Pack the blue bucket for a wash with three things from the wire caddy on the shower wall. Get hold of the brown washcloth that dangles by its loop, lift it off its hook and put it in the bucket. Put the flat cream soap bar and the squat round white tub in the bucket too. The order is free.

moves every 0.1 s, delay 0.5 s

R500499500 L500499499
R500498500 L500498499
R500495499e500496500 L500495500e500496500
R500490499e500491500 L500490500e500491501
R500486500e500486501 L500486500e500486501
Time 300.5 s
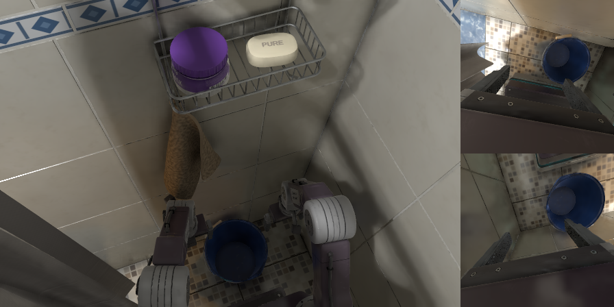C563 R544811349500600500406500467110e550691312 L470794328500600500594500533110e470688277

R500482500e500483501 L500483499e500482501
R500479499e500479500 L500479499e500479500
R500475499e500477498 L500475499e500477498
R500473499e500476497 L500473500e500477498
R500474500e500477498 L500474500e500478499
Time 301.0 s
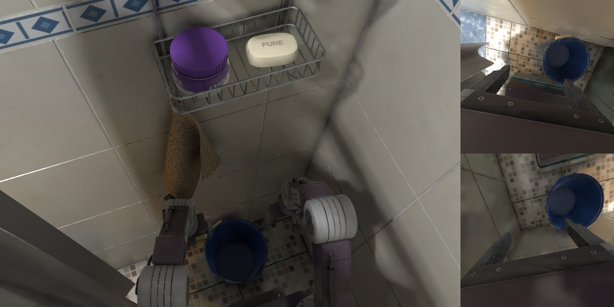C563 R544809349500600500406500467110e550689312 L470792328500600500594500533110e470686277

R500477500e500479500 L500477500e500479500
R500479500e500479500 L500479499e500479500
R500478499e500479500 L500479499e500479500
R500479499e500479500 L500479499e500479500
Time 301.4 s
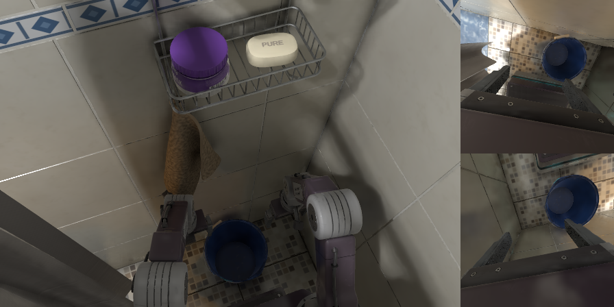C563 R544800349500600500406500467110e551680312 L470783327500600500594500533110e470677276

R499479499e500479500 L500479499e500479500
R499479500e500480501 L500480499e500479501
R500478500e500479500 L500478499e500479500
R500479499e500479500 L500478499e500479500
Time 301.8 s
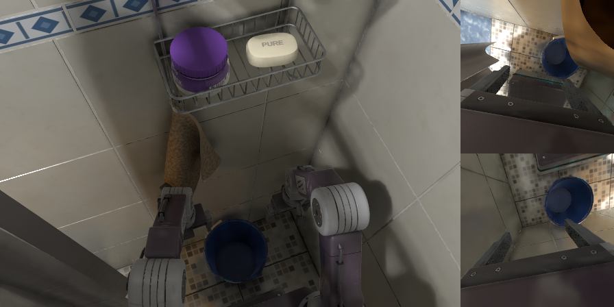C563 R544790349500600500406500467110e551671311 L470773328500600500594500533110e470668276

R500478499e500479499 L500478500e500479500
R500478499e500479500 L500479500e500480500
R500479500e500480501 L499480499e500480501
R500479500e500479501 L499479499e500479500
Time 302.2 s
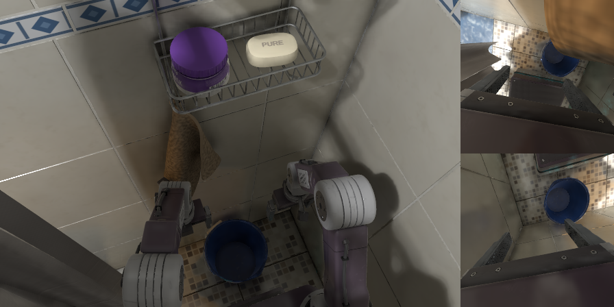C563 R544781349500600500406500467110e551662311 L470764328500600500594500533110e470659276

R500478499e500479500 L500478499e500479500
R500479499e500479500 L500479499e500479500
R500479499e500480501 L500479499e500479500
R500478499e500479500 L500478500e500479500
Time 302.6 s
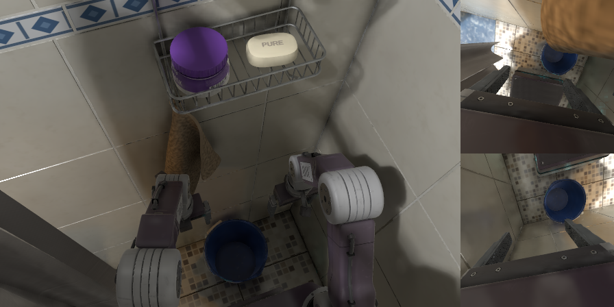C563 R544772349500600500406500467110e551653311 L470755328500600500594500533110e470650276

R500478499e500479500 L500478500e500479500
R500478499e500479500 L500478499e500479500
R500479500e500480501 L500479499e500479500
R500479500e500480501 L500479499e500479500
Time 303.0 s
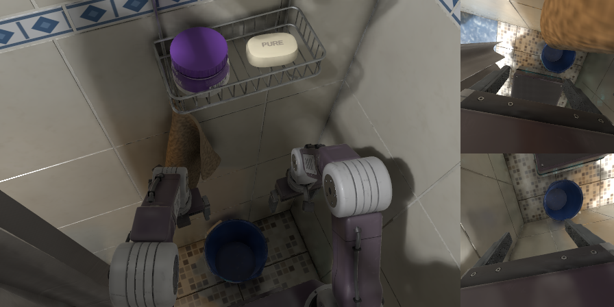C563 R544763349500600500406500467110e551644311 L470746328500600500594500533110e470641276

R500479499e500479500 L500479499e500479500
R500479499e500480501 L500480499e500480501
R500482499e499481502 L500482499e500481502
R500486499e499484504 L500486499e500483503
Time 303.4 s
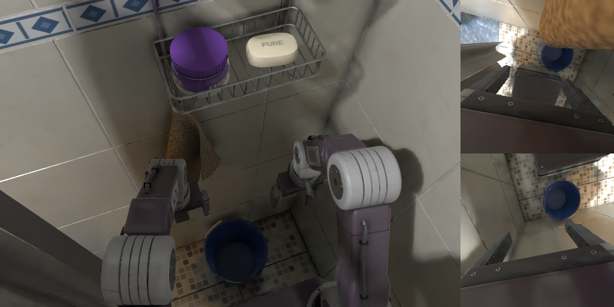C563 R544754349500600500406500467110e551635311 L470737328500600500594500533110e470632276

R500490499e499489503 L500490500e500488502
hold
hold
hold
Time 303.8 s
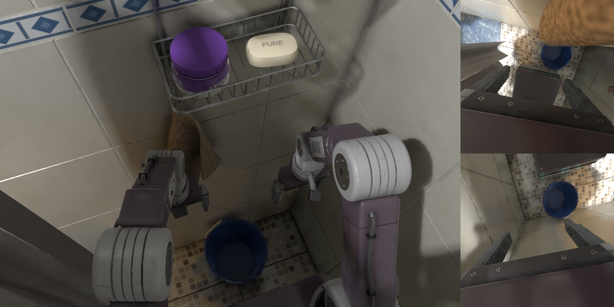C563 R544745349500600500406500467110e551626311 L470728328500600500594500533110e470623276

hold
hold
R497490497501494500500 L494499491
R494481495501488499500 L488499483
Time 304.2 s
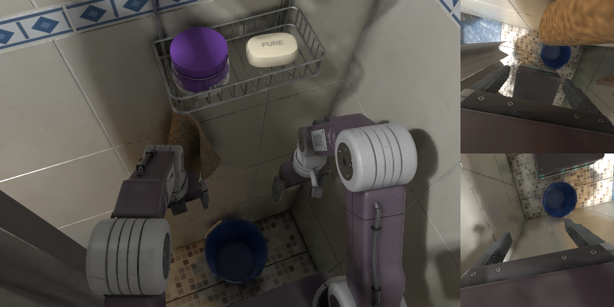C563 R544742349500600500406500467110e550621313 L470725328500600500594500533110e470618277

R492475492501484499500 L484498479
R492472491501482499500 L483498478
R492471491502480498500 L483499478
R491472491502480498500 L483500478
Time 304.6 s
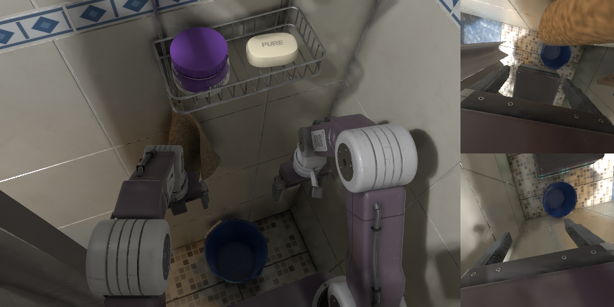C563 R544741349500600500406500467110e550621313 L470725328500600500594500533110e470618277

R491473491502481498500 L483499479
R492472492502481498500 L484499478
R492472492501481498500 L484499478
R492473492501481498500 L484499479
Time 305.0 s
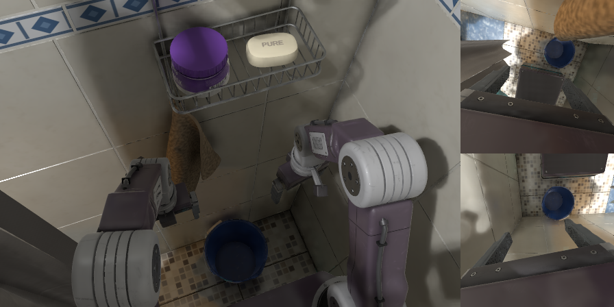C563 R541732346501600502415502447110e550616304 L464724320500600500594500533110e467614272

R492473493502481498500 L486499482
R492473494502481498500 L489499486
R492473494502481497500 L494499492
R492473494502481497500
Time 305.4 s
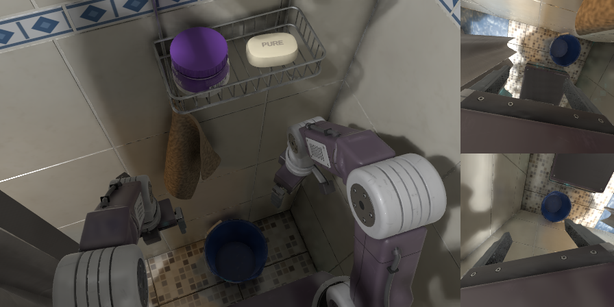C563 R538720343503600506434507425110e550610293 L457724311501600500594499533110e465612266

R492473494502481497500
R492473495501481496500
R492473494502481496500
R491473495502481497500
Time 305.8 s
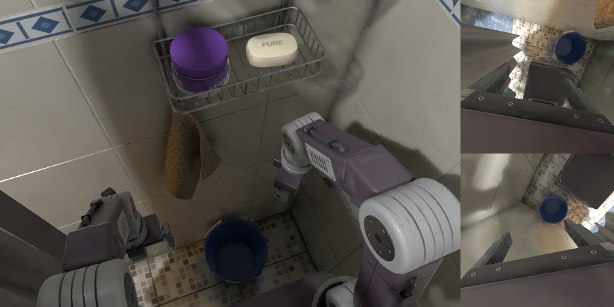C563 R534708340504599510459511410110e552607283 L451724304500600500594499533110e463610261

R491473494502481497500
R492473494502481496500
R492472494503481496500
R492473495503481496500
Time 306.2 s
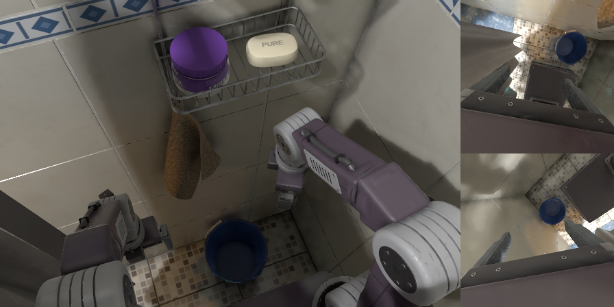C563 R531697338506599515487515402110e554606276 L450724303500600500594500533110e463610261

R492473495503482496500
R492472495503482496500
R491472494503481496500
R491472494503481496500
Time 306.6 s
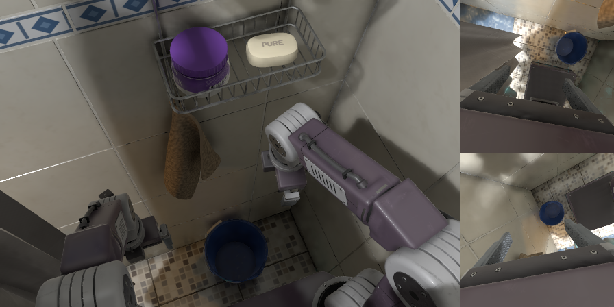C563 R527685335506598520516519403110e557605270 L450724303500600500594500533110e463610261

R492472494503481496500
R492472495504482497500
R491472495505482497500
R491472495505482496500
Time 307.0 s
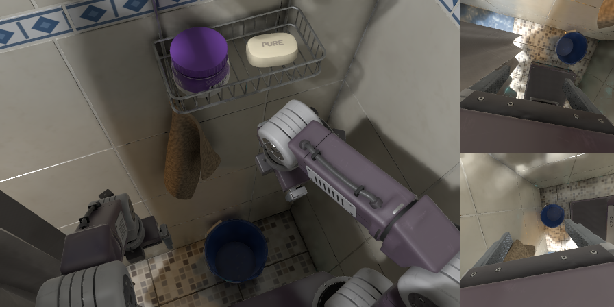C563 R523673333506596526543521413110e560605266 L450724303500600500594500533110e463610261

R491471496505481496500
R491471497505481497500
R491471497506482497500
R491471498507483497500
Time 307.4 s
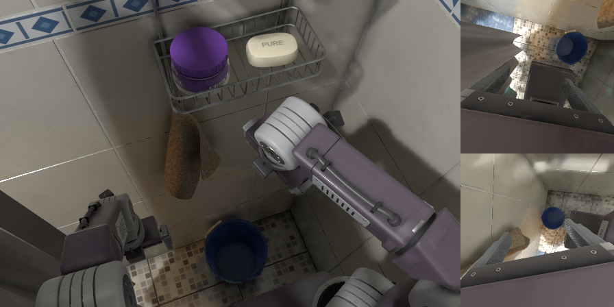C563 R519661331503594533567522430110e562606264 L450724303500600500594500533110e463610261

R490471499507483498500
R490471501508482498500
R490470503509483498500
R489470504510483498500
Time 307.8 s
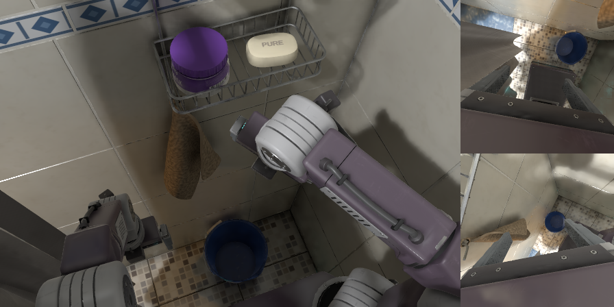C563 R515649329498592540585523453110e564606263 L450724303500600500594500533110e463610261

R488470505511484498500
R488470507512484498500
R487471509512485497500
R486472512513486497500
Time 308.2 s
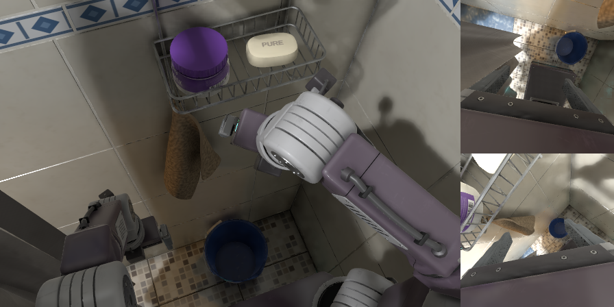C563 R511636328490587548595523480110e565606264 L450724303500600500594500533110e463610261

R483473514514486497500
R482473516514487497500
R480475518514488497500
R479478520514489497500
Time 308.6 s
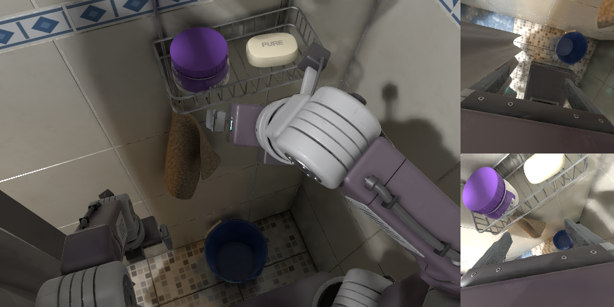C563 R506623331479579557598520507110e564606264 L450724303500600500594500533110e463610261

R483483517512491497500
R488488511508494498500
R494493505504497499500
R498498502502499500500
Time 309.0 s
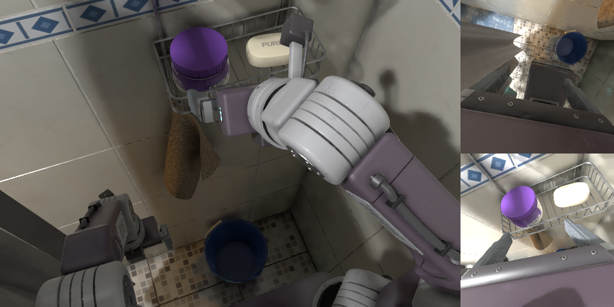C563 R500612336471568567595511530110e561606266 L450724303500600500594500533110e463610261

hold
hold
hold
hold
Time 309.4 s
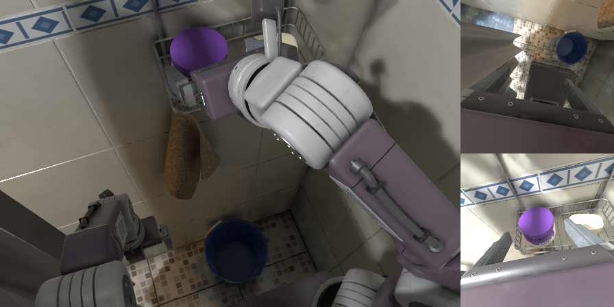C563 R492604343464559573590501544110e558605268 L450724303500600500594500533110e463610261

R497505507
R494510514
R493512518
R492512518
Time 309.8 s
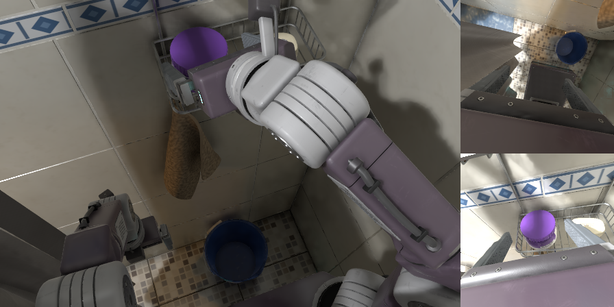C563 R492604344464558573590500544110e558605268 L450724303500600500594500533110e463610261

R493511516
R495509514
R497505507
R499501502
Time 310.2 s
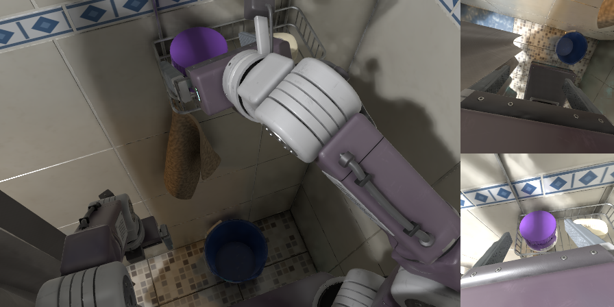C563 R490606347464558573590500544110e557605269 L450724303500600500594500533110e463610261

hold
R501499499500500500495
hold
hold
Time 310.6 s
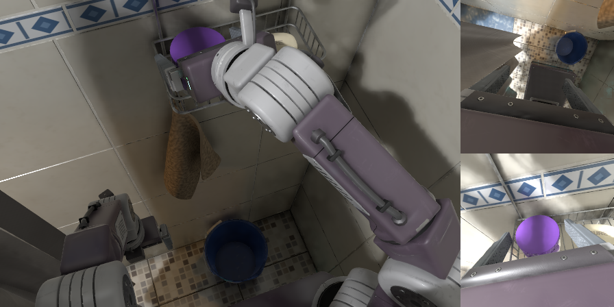C563 R487611354464558573590500544110e554606271 L450724303500600500594500533110e463610261

R500499500500500501495
hold
R501499499500500500495
hold
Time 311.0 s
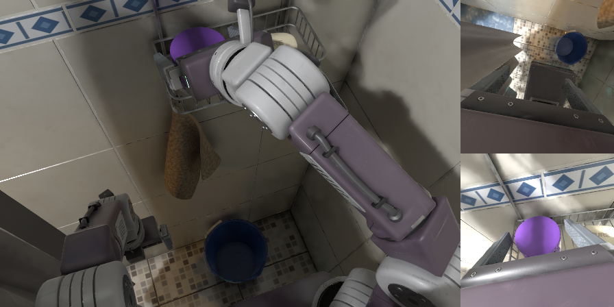C563 R487611355464558573590500544110e554606271 L450724303500600500594500533110e463610261

R500500499500500500495
R500500500
R501500500500500500495
hold
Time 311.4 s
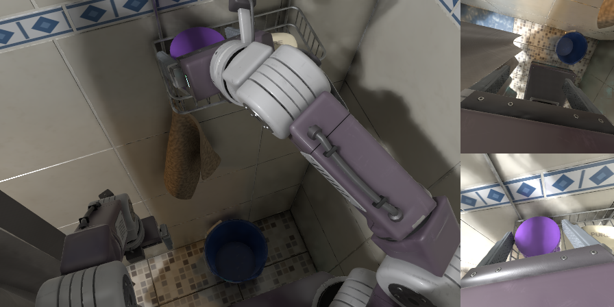C563 R487611355463557573590501544100e554606271 L450724303500600500594500533110e463610261

R501499500500500500495
hold
R501499500500500500495
hold
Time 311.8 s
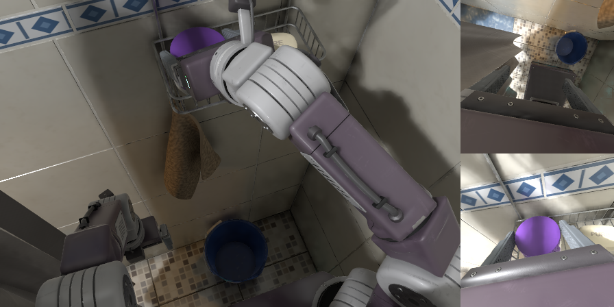C563 R487611355463558573590501544090e554606271 L450724303500600500594500533110e463610261

R500499499
hold
hold
hold
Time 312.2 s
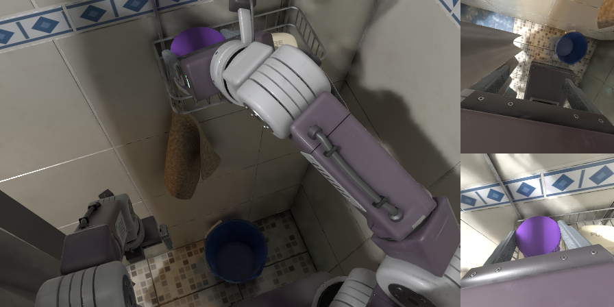C563 R487611355463558573590501544084e554606271 L450724303500600500594500533110e463610261

hold
R500498498
hold
hold
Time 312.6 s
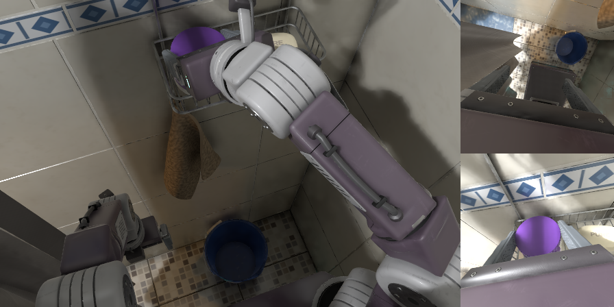C563 R487611355464558573590500544084e554606271 L450724303500600500594500533110e463610261

hold
R502490498
R502481498
R501477498
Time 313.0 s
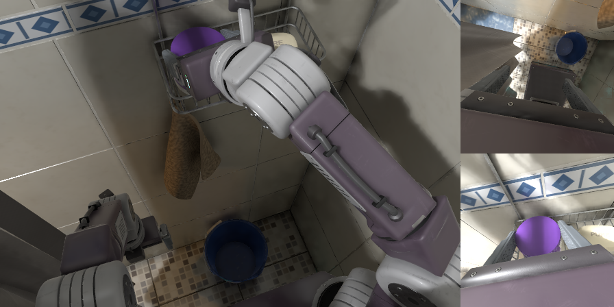C563 R487611355464558573590500544084e554606271 L450724303500600500594500533110e463610261

R501477497501500500500
R502479493
R505482485
R511488471
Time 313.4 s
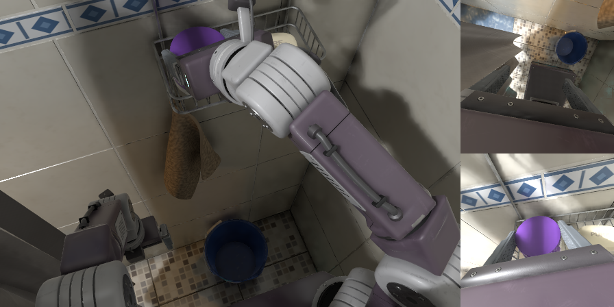C563 R487610354464558573590501544084e553606272 L450724303500600500594500533110e463610261

R516493458
R519495449499499501500 L501499498
R518498447498497502500
R510514453494496500500
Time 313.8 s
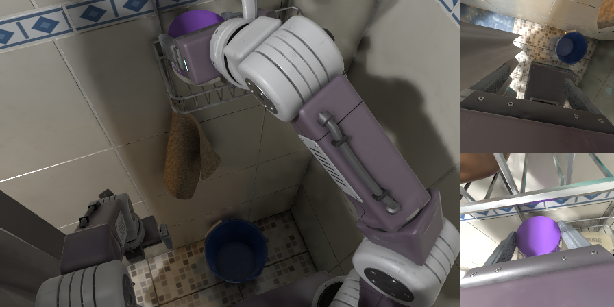C563 R487601353464558573590500545084e548607276 L450724303500600500594500533110e463610261

R501532462490495497500
R493546476489496494500
R488553489490498491500
R488556497491500491500
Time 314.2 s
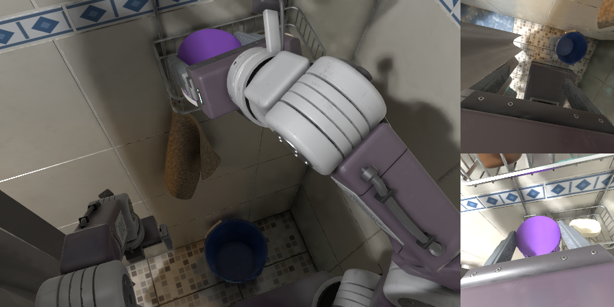C563 R493598337463557573589500545084e557605269 L450724303500600500594500533110e463610261

R491557501492500492500
R494556504493500493500
R496556506494500494500
R498556507494499495500
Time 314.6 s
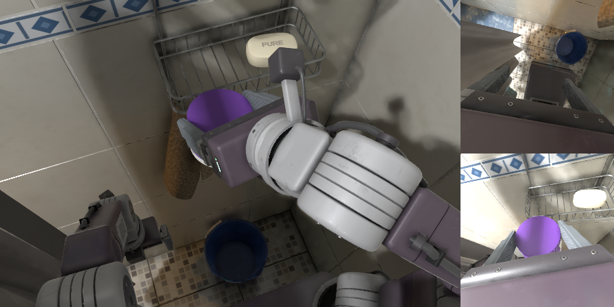C563 R494609321461566564587503550084e567606266 L450724303500600500594500533110e463610261

R499555507494499496500
R500555507494500497500
R501555508495500497500
R503555508495499498500
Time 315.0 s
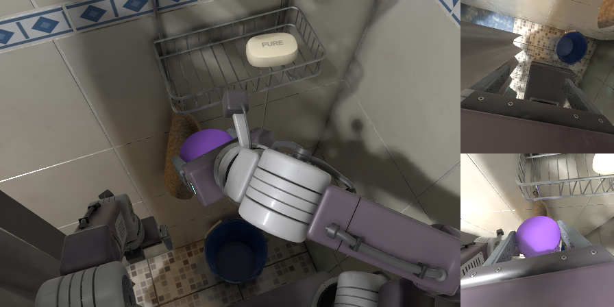C563 R490634322469577556587498550084e566606266 L450724303500600500594500533110e463610261

R504555508495499498500
R504554507495499499500
R504554507495499500500
R506554507495499500500
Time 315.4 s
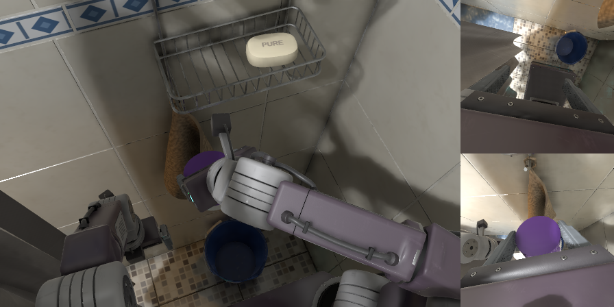C563 R489655325473583550586497551084e564606265 L450724303500600500594500533110e463610261

R507555507495499500500
R507554507495499501500
R507554507495500502500
R508554507496500502500
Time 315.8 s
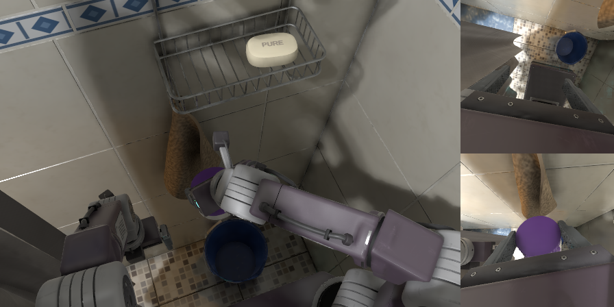C563 R490683329475587542586499551084e559605268 L450724303500600500594500533110e463610261

R507552506496499502500
R506543504497499502500
R506534504498500502500
R505529503
